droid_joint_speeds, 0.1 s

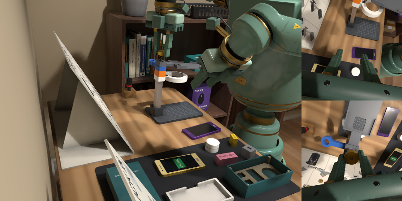R joints 117 22 -107 103 -103 92 -160, 455 -62 235, 2 1 -100, -49 87 -1, 29. L joints 72 59 -66 114 125 -76 -22, 442 153 206, 1 -65 -76, -100 0 -2, 40. Torso joints 312. Base. Camera 837 647 432, -40 -81 -42, -90 42 5

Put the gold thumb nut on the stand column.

[-0.04, 0.01, -0.02, 0.02, -0.04, -0.04, 0.04, 0.82, 0.00, 0.00, 0.00, 0.01, 0.00, 0.00, 0.01, 0.64, 0.000, 0.000, 0.000, 0.00]
